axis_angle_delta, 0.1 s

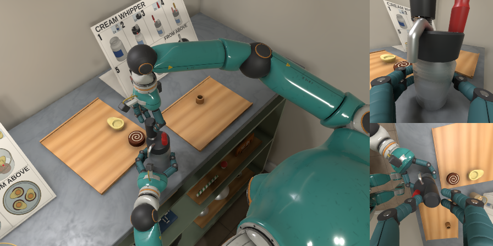R 496 128 206, 1 0 -100, 100 0 1, 37, tips 0 -27 146, 12 27 147, -12 26 147. L 476 128 55, 65 -73 -19, -75 -67 0, 65, tips 0 44 145, 12 -38 146, -12 -38 146. Base. Camera -25 463 963, 47 -42 -78, -67 -74 -1

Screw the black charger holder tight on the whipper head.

right position: 0.0 0.0 0.0; rotation: -0.01 -0.01 1.00 24.3; gripper: 3.7; thumb: 0.0 0.0 0.0; index: 0.0 0.0 0.0; middle: 0.0 -0.1 0.0
left position: 0.0 0.0 0.0; rotation: 0.26 0.96 -0.13 0.1; gripper: 5.0; thumb: 0.0 -2.8 -0.5; index: 0.0 2.2 -0.5; middle: 0.0 2.3 -0.5
base: 0.0 0.0 0.0
